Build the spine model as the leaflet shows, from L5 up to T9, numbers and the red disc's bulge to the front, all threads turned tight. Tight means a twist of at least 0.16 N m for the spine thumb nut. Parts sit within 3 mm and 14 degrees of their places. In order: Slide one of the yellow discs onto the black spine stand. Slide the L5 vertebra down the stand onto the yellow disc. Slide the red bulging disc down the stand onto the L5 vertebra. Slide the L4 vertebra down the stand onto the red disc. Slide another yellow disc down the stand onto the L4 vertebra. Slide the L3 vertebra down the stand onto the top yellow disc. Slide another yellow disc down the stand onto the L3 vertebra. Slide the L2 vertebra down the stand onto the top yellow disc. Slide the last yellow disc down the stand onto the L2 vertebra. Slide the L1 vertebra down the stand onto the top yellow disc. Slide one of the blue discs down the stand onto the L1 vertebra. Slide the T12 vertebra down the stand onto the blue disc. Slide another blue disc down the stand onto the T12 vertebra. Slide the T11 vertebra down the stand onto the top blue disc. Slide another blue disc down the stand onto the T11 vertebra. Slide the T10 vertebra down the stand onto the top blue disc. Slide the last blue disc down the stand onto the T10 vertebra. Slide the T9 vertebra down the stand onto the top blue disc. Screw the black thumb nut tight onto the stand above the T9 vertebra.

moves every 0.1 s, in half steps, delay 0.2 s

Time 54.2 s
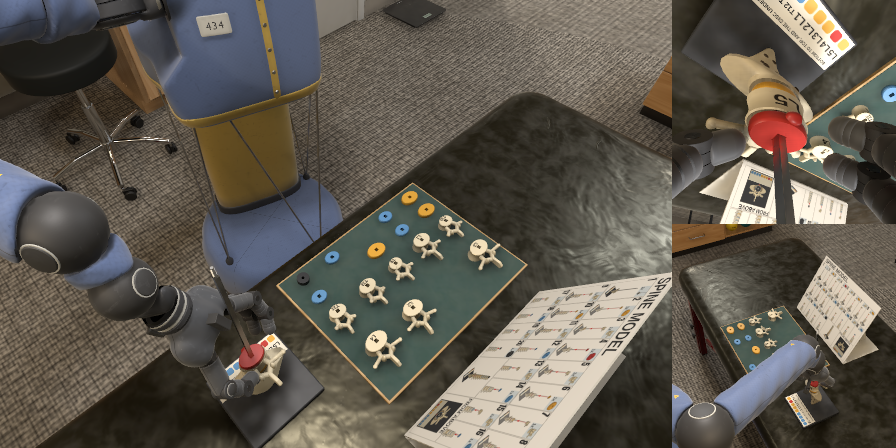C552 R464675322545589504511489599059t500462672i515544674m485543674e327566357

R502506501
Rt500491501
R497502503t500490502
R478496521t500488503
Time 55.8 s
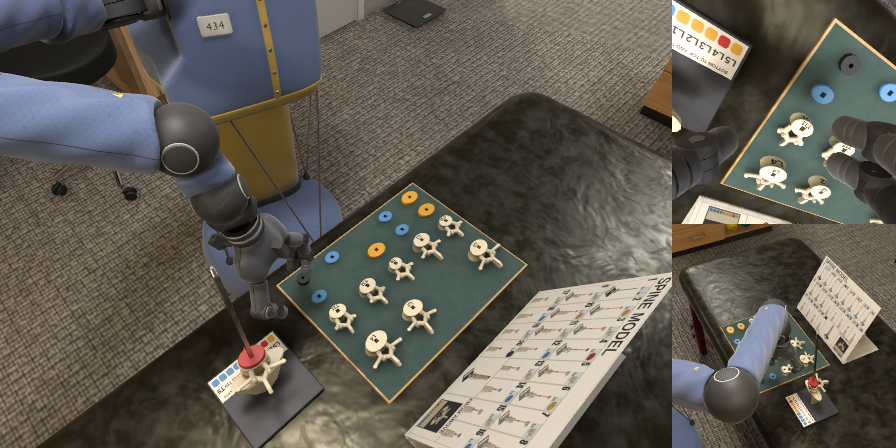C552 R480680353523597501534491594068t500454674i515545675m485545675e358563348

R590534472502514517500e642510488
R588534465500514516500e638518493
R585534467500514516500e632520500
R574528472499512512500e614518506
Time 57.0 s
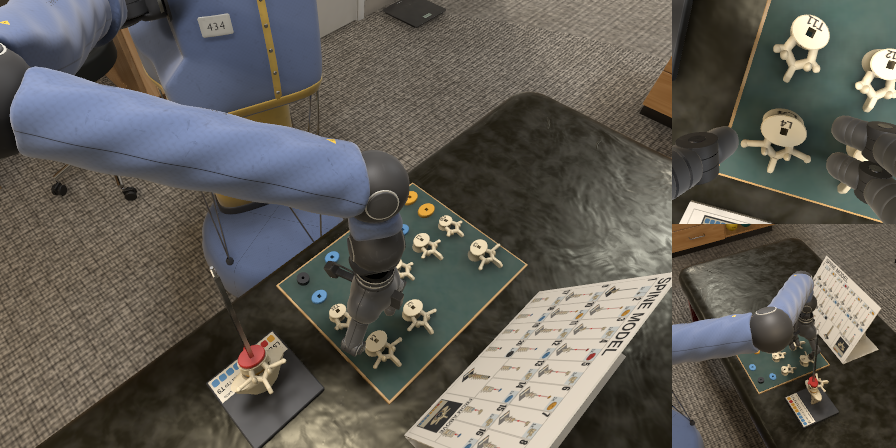C552 R513695342502600502551498586068t500454674i515545675m485545675e410569346

R502552501
R499540502
R499528502
R501514502
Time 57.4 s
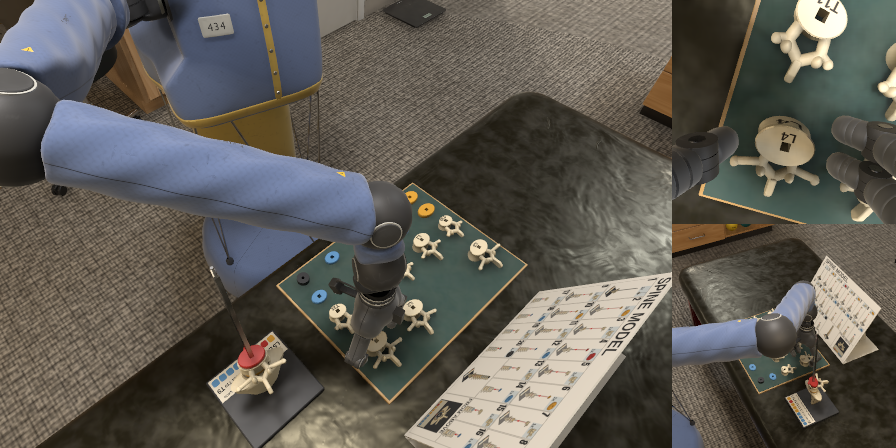C552 R513707341502600502551498586068t500454674i515545675m485545675e412577344

hold
hold
hold
Rt500514503i500492503m500490504
hold
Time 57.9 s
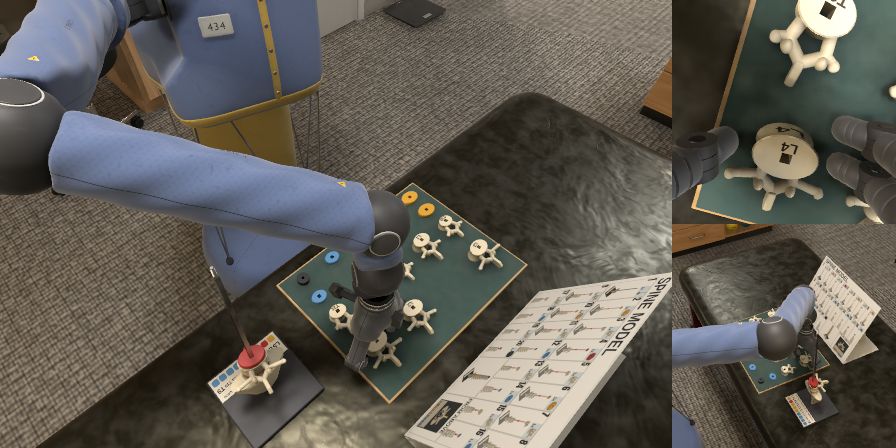C552 R513709341502600502551498586068t500454674i515545675m485545675e412579344

Rt500512502m500489502
Rm500487500
hold
Rm500487499
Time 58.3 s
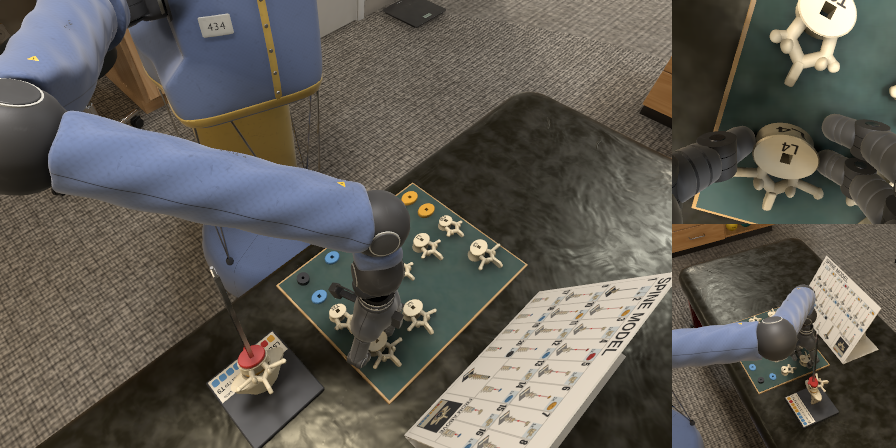C552 R513709341502600502551498586046t500467677i515537678m485534679e412579344

Rt500503500m500484498
Rt500505499m500482496
Rt500508498m500480494
R499498502500498500500t500512497
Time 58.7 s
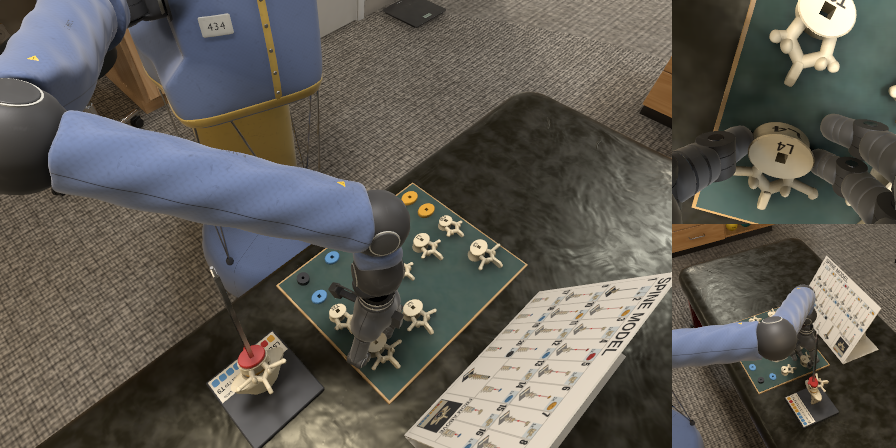C552 R513709341502600502551498586046t500464677i515537678m485529679e412579344

Rt500515496e504498501
hold
hold
Rt500503500m500498499
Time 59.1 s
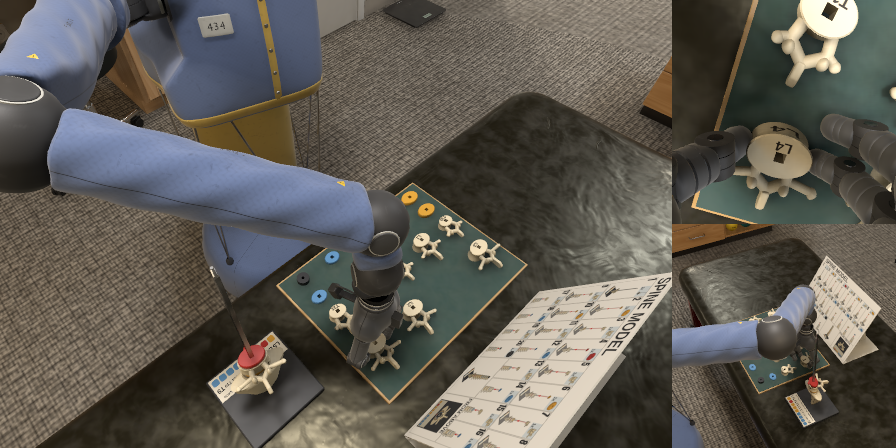C552 R513709341502600502551498586045t500465677i515537678m485528679e413578344

R501494502m500499499
R501480502m500498499
R501462502m500496499
R501446502t500502499
R501442502
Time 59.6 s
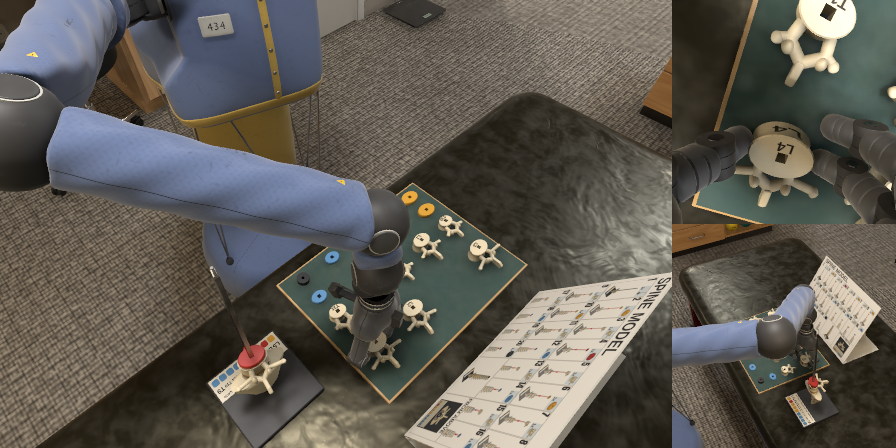C552 R513707341502600502551498586047t500465677i515537678m485531679e412576345

R499462502
hold
hold
hold
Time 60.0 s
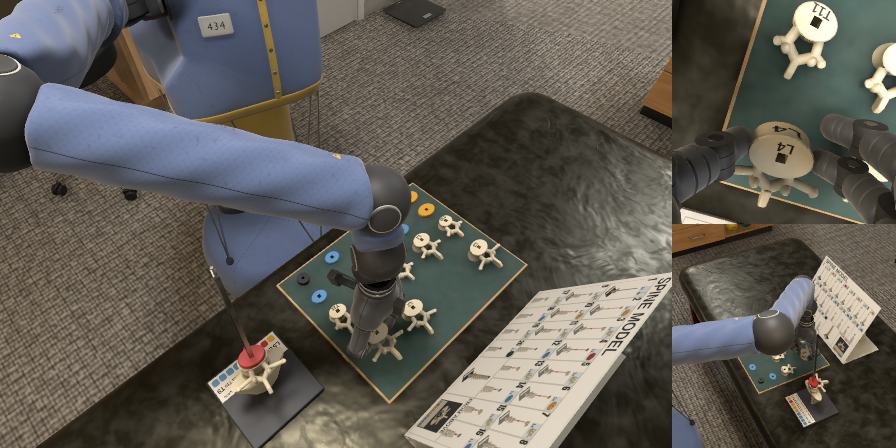C552 R513698341502600502551498586047t500465677i515537678m485530679e410571345

R492460500e493478504
R483422495498502499500e475454508
R475400493e462442511
R471398492500502500500e460444512
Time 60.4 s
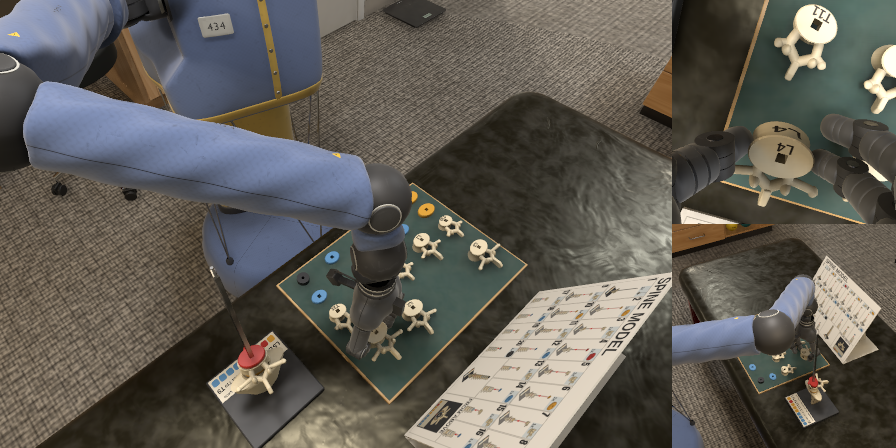C552 R512693340502600501551498586047t500465677i515537678m485530679e407566346

R473396491e461448513
R475396491500502500500e463448515
R473396491e464446517
R473396493e466448520
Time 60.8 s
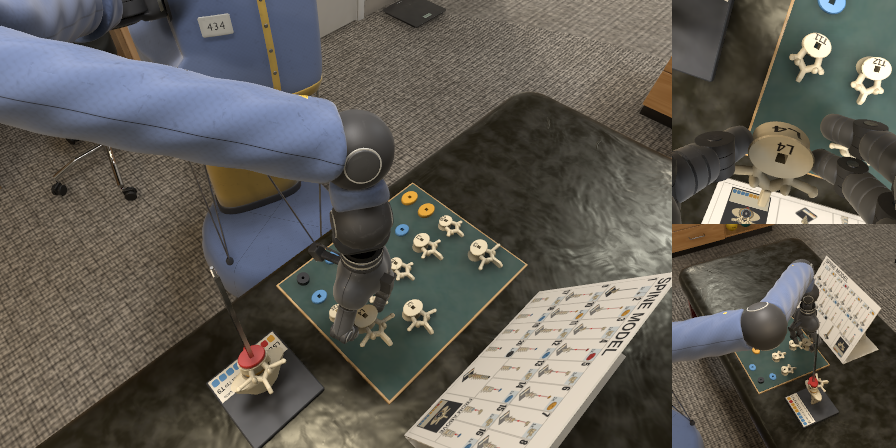C552 R506671338503600501552498585047t500465677i515537678m485530679e398553349

R473394493500502500500e468450520
R475396493e471450523
R473396491e477434533
R475400491499502502500e482422543
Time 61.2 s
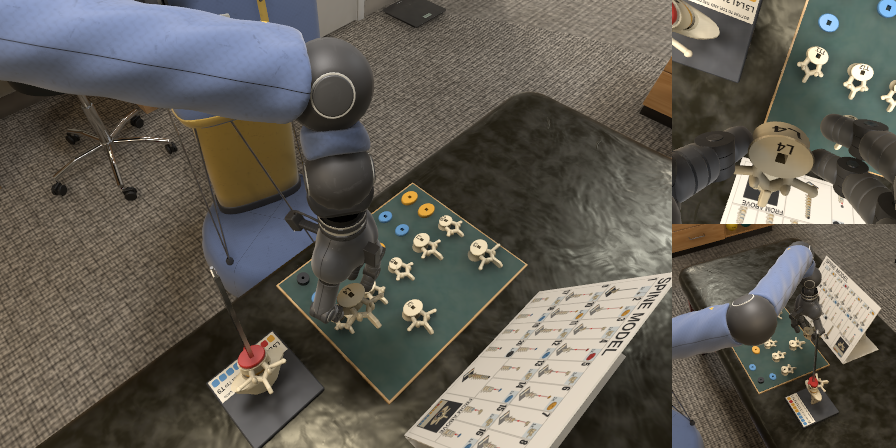C552 R500649336504600500553498585047t500465677i515537678m485530679e389541354

R475396493500502500500e483416549
R475396493500502500500e485416556
R472396490e488410567
R470396490500502500500e488424561
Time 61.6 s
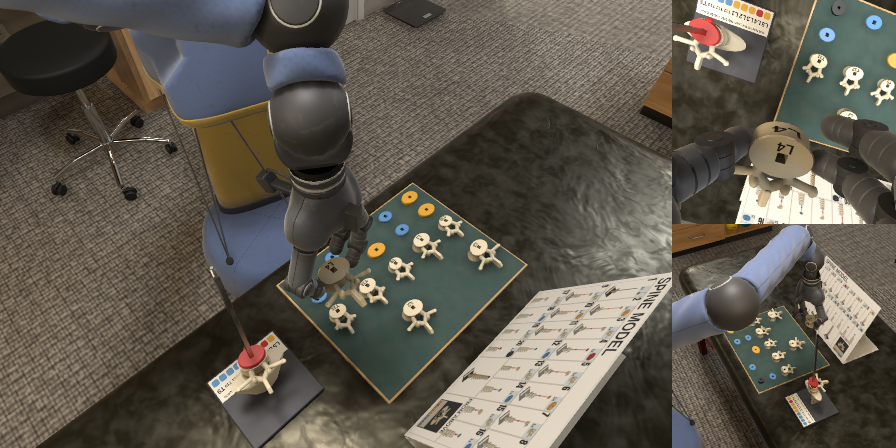C552 R494627334504600500554498584047t500465677i515537678m485530679e384522365

R462400488e476448545
R448414484500502500500e467464532
R430432477e454476525
R417452472e449474530
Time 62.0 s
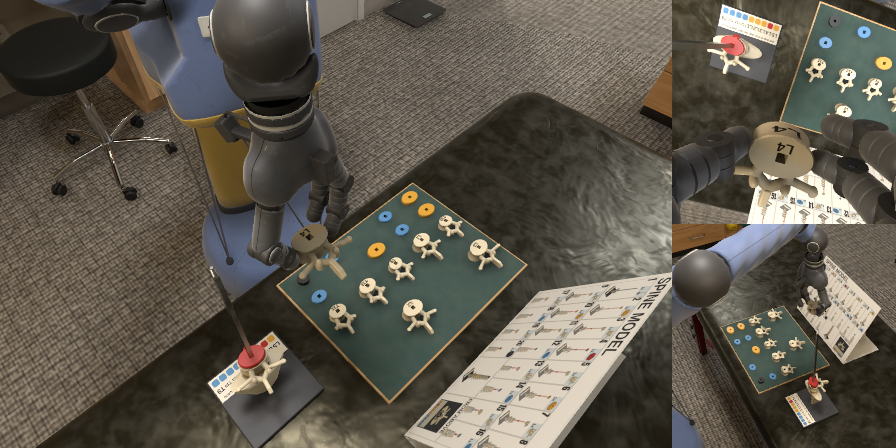C552 R486606332505600500555497584047t500465677i515537678m485530679e378509377

R413476471e450472534
R416492473e449486522
R439514482e460506502
R467530491
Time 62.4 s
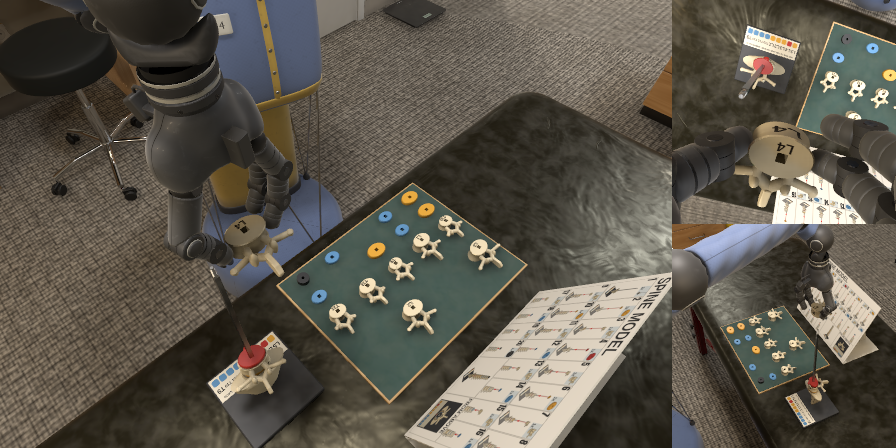C552 R467598325505600500555497583047t500465677i515537678m485530679e365504383

R490524499
R499506502
hold
hold
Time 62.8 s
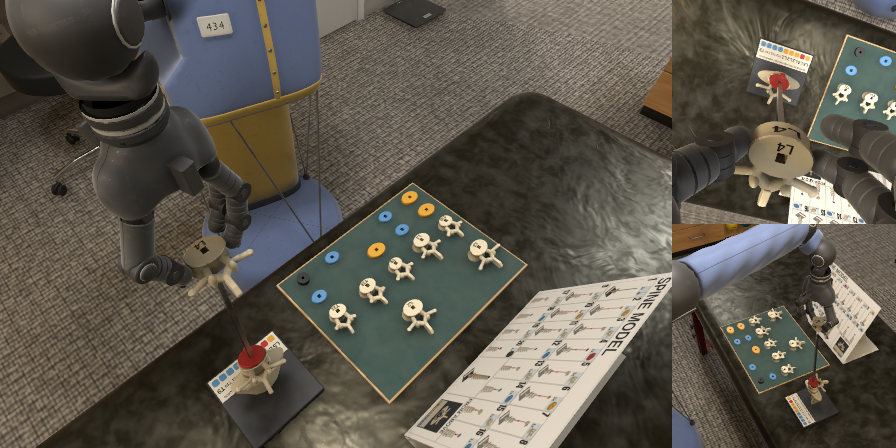C552 R461602322505600500555497583047t500465677i515537678m485530679e362506382

R499506502
R499514502
R501518502
R501518504
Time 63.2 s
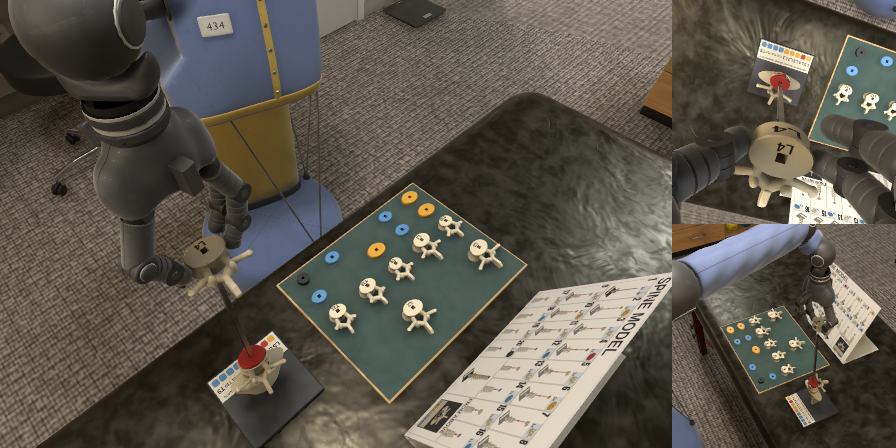C552 R461603322505600500555497583047t500465677i515537678m485530679e362507381

R501524504
R501528504
R501536502497500497500
R501544504493500494500
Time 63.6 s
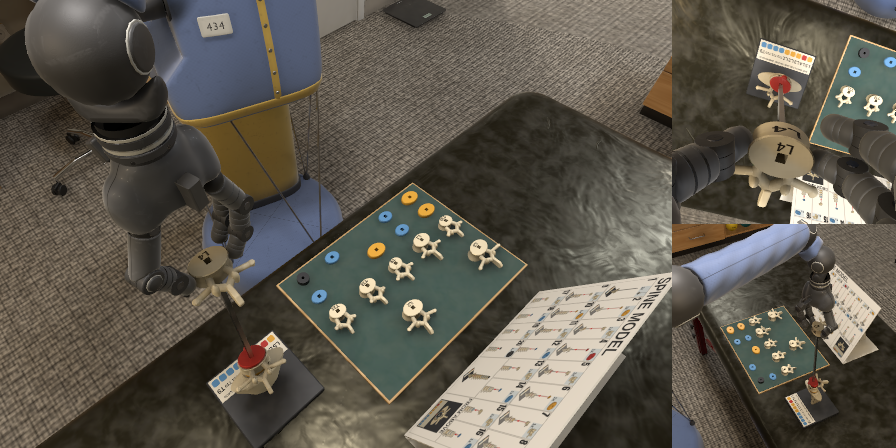C552 R461609323505600500555498583047t500465677i515537678m485530679e361509379

R498548506485500486500e432552474
R498550508477500479500e402572470
R494552507472500474500
R498554508472500474500
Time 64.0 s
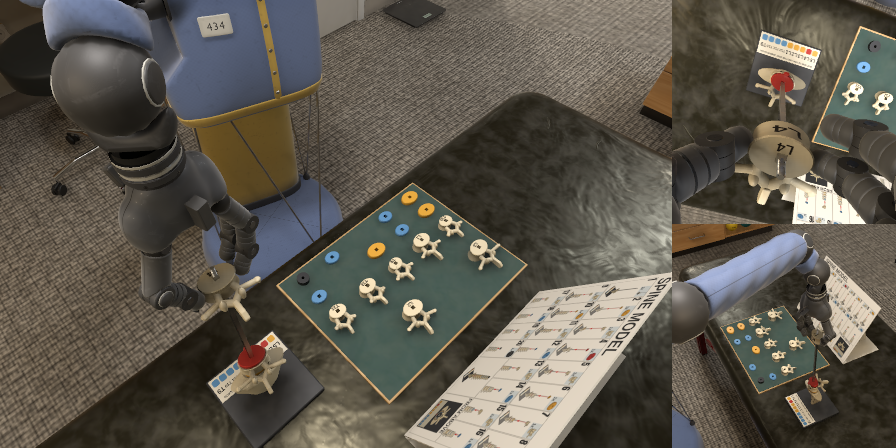C552 R461619323511599492555500583047t500465677i515537678m485530679e348519374

R500564508478500480500
R500576506485500486500m500497499e454558479
R501588502e478554473
R501594502m500498499e494552469
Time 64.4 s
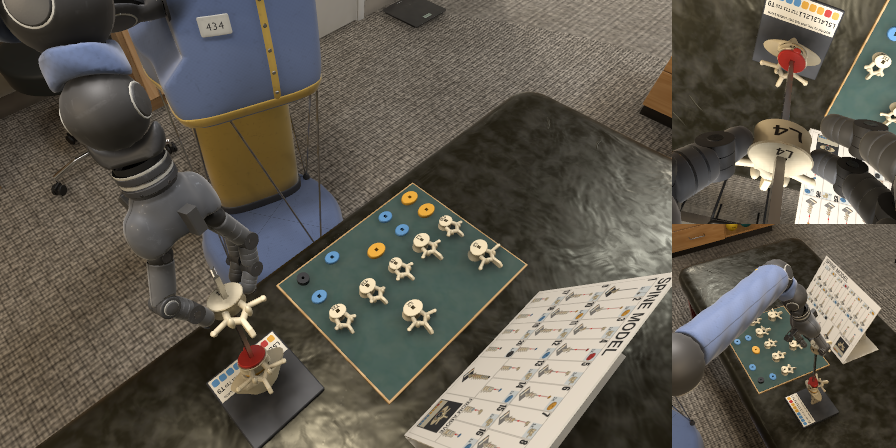C552 R460633323526593475556506583047t500465677i515537678m485530679e334532370

R501598504499500498500e500552469
R499598504e502552469
R499592504e506552470
R499584504
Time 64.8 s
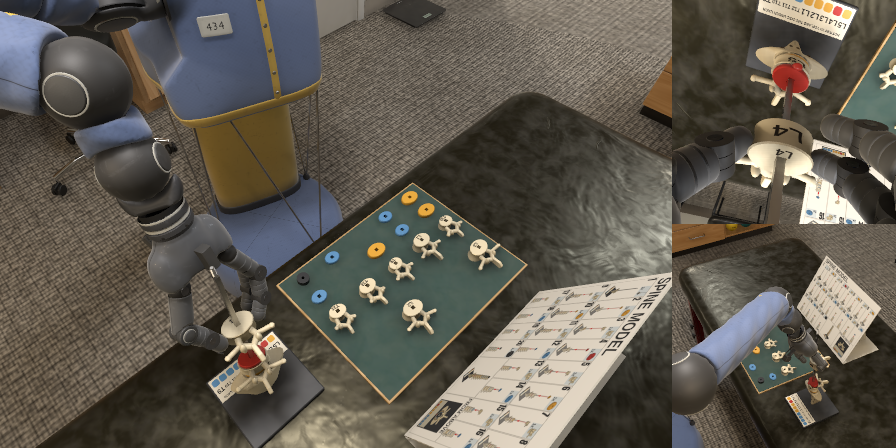C552 R461654323529592473556507582047t500465677i515537678m485530679e335541364

R501560504e497556474
R501536504e489558478
R499514504e489540489
hold
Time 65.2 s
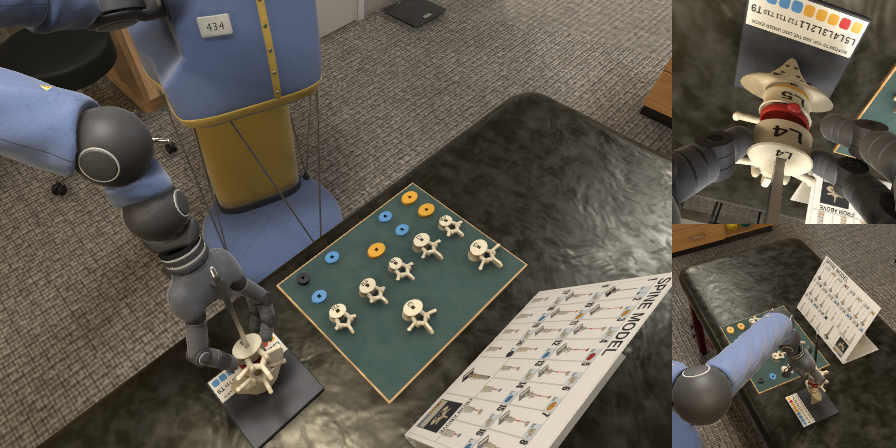C552 R461670323529592473556507582047t500464677i515537678m485530679e336552358

hold
R501498502
Rt500492500i500506500m500506500
hold
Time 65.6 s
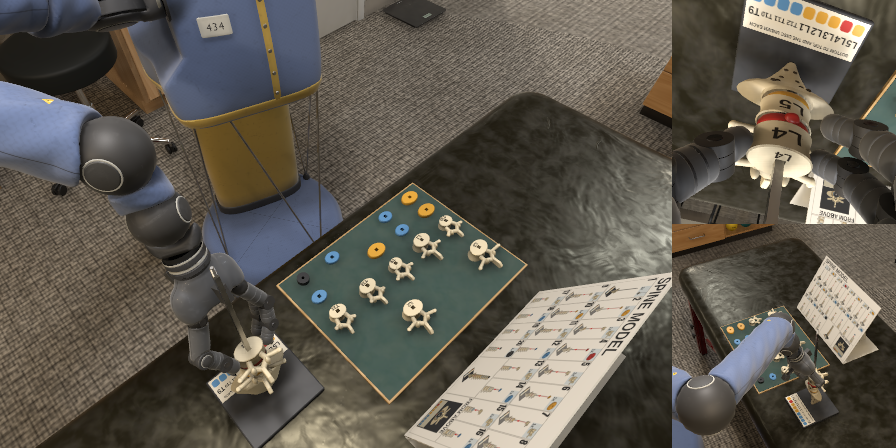C552 R460672323529592473556507582047t500464677i515537678m485530679e335554358

Rt500492501m500506501
Rt500493500i500502500m500506500
Rt500497500m500505500
Rt500500499m500504499
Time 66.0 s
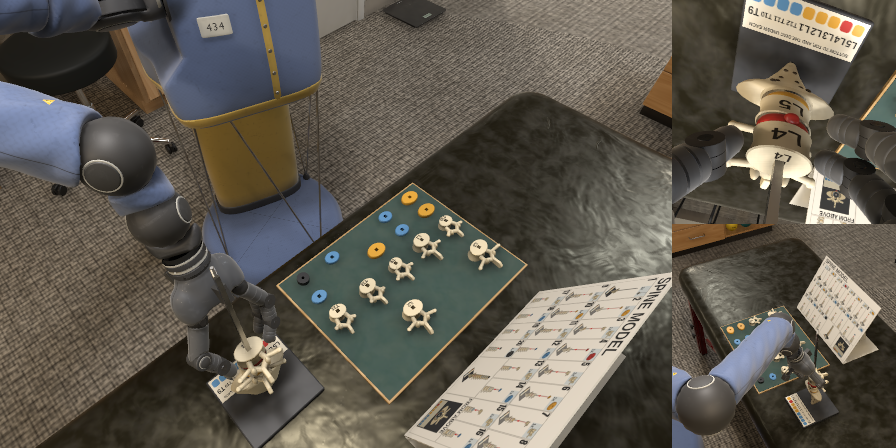C552 R460672323529592473556507582061t500456677i515542678m485536679e335554358

Rm500504499
hold
hold
hold
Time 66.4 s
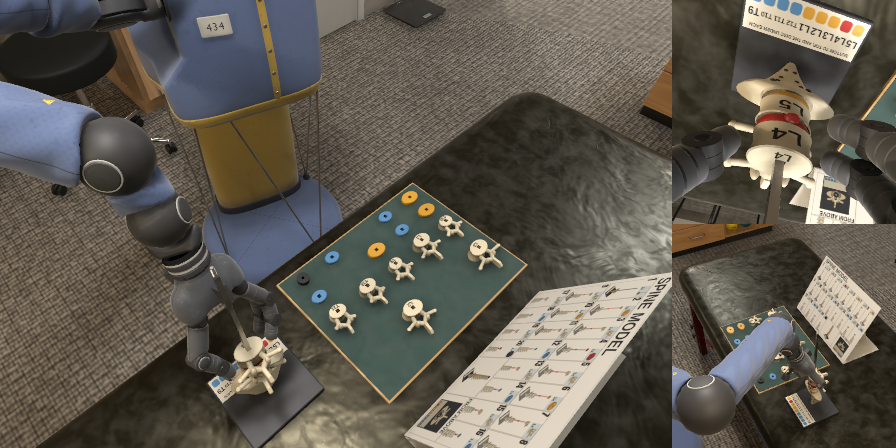C552 R460672323529592473556507582064t500456677i515542678m485542678e335554358

R478490527t500503491i500496487m500496487e462530502
R459484553t500507486i500492482m500492482e439538511
R466486574503502503500t500508484i500493484m500493484e462516511
R494496583505504505500t500506494i500503501m500503501e508492500
R536510582508506508500t500501501i500502503m500502503e563480480
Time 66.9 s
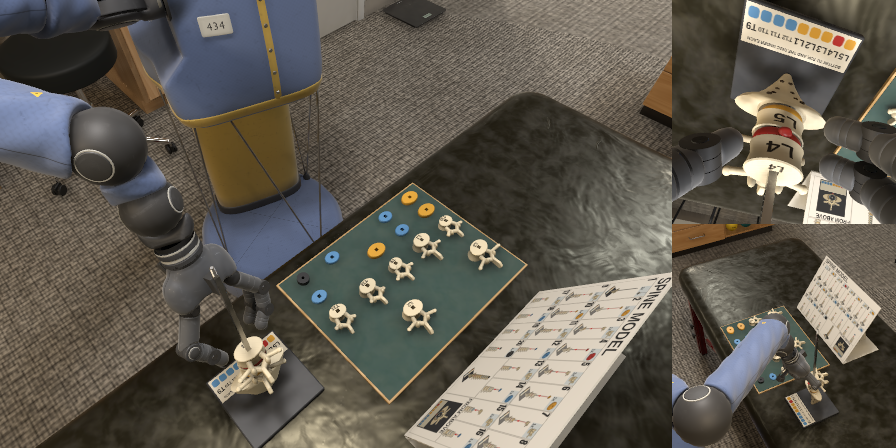C552 R455670330529592473557506582052t500461667i515535665m485535665e327558360

R567522576510506509500t500497502i500498498m500498498e604478468
R580528571510508509500t500498497i500496494m500496494e623482465
R578528571510508509500t500501495i500497495m500497495e624488469
R576524572510508509500t500503497i500501501m500501501e623494475
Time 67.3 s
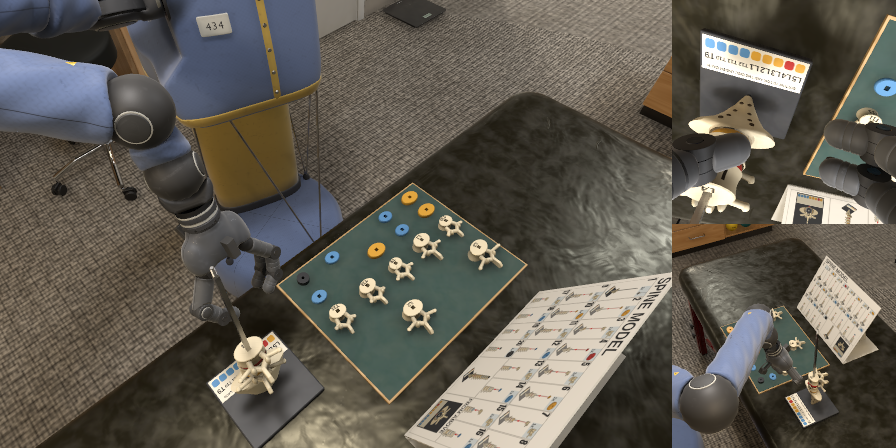C552 R463674347523595477560505580049t500463664i515534663m485534663e348552354

R576524572510508509500t500502498i500500499m500500499e622500479
R576526572510508509500t500499502i500498499m500498499e622502485
R577526570511506507500t500501502i500496498m500496498e619508490
R578528571511506507500t500499500i500500499m500500499e616516494
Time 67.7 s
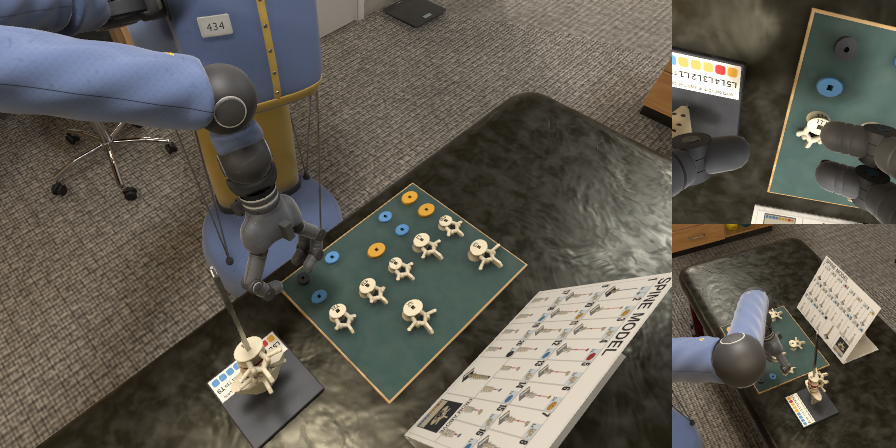C552 R480680362515597483565503576046t500465659i515534661m485533661e376551350

R577526570511508507500t500501498i500501500m500501500e613522497
R578528573511508507500e612526501
R578526571511508507500e610526507
R577528570510508509500e609530510
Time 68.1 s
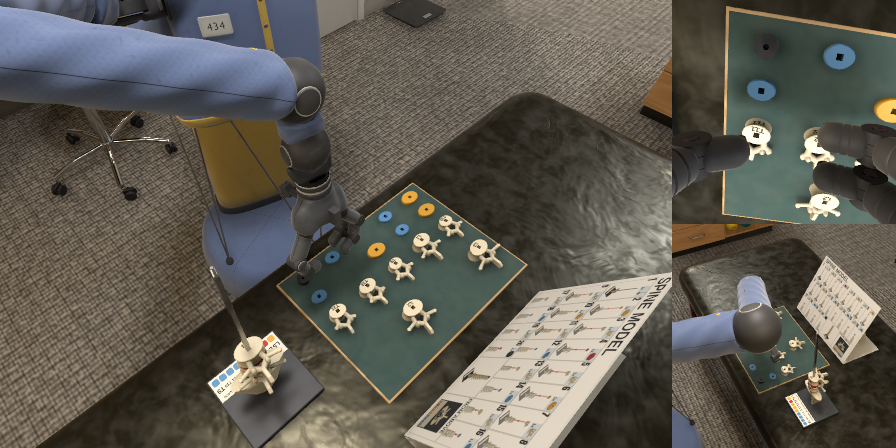C552 R496686377508599490569501572045t500465660i515532660m485532660e403554350

R575526568511508507500e602530515
R565522559509506506500e585528514
R548516546507504504500
R526508528
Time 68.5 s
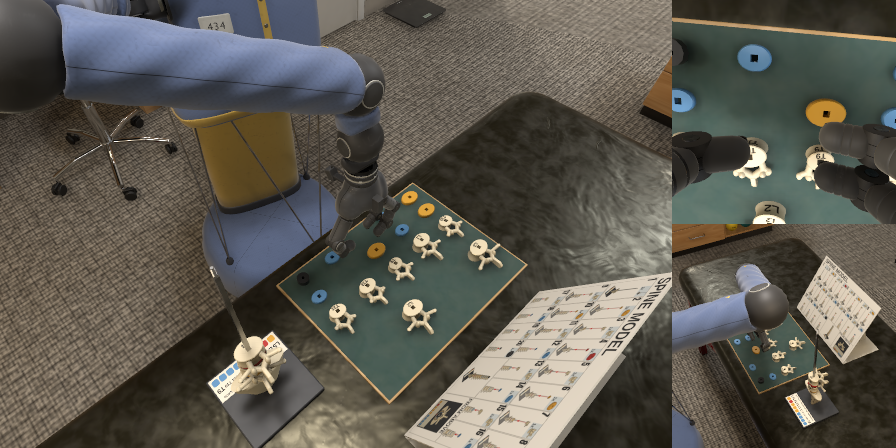C552 R513693392502600498573500568045t500465659i515533660m485533660e426559353

R510502511
R501498502500500500500
hold
R502504501
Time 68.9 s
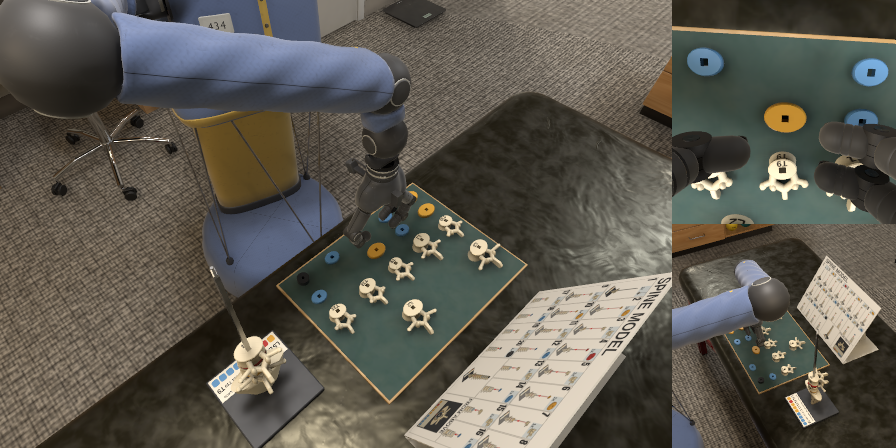C552 R518695397500600500574500567045t500465659i515533660m485533660e430561354

R502532501
R502562501500498500500
R502572501e515552490
R500566500e516544494
